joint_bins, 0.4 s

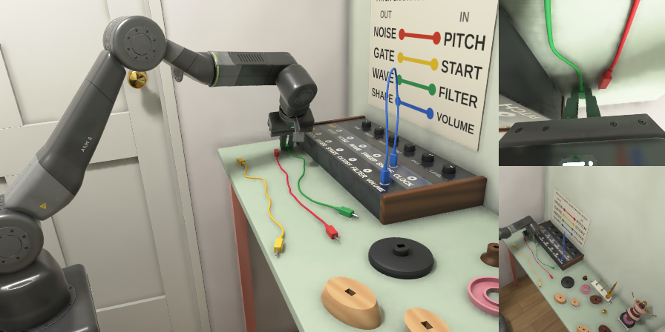R joints -4 51 47 34 72 103, 747 110 17, 16 54 -82, -96 29 0, 12. Torso joints 250. Base. Camera 199 -816 401, 39 84 -38, 89 -45 -8

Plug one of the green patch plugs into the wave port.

128 125 129 126 128 126 0 128 128 128 128
